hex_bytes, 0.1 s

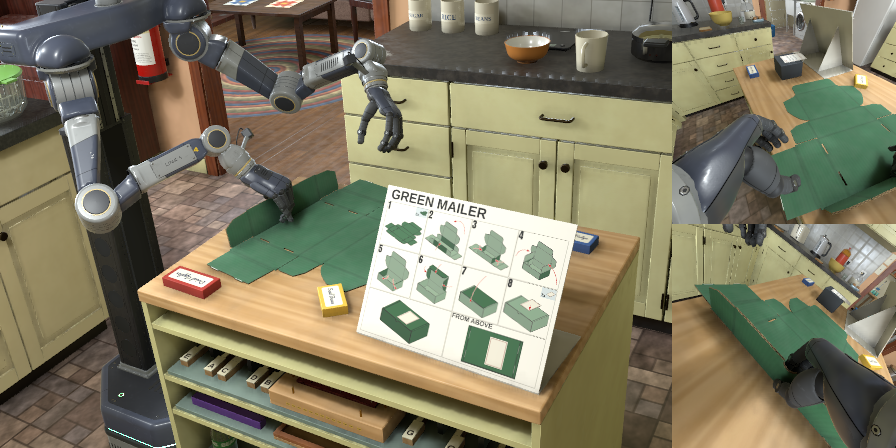R -207 860 1736, 12 99 10, 93 -8 -35, 0, tips 19 42 123, 21 56 126, 4 49 126, -12 55 122, -28 87 110. L 19 752 1861, -42 84 -34, -73 -9 67, 52, tips 15 -13 125, 22 -80 125, 4 -80 125, -12 -81 122, -27 -83 110. Base. Camera 885, -4 46 89, 100 9 0

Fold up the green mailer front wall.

80180382180E806790FFF80080080080080080080080080080080080080080080080080080080080080075C800800800800800800800800800800800800800800800800800800
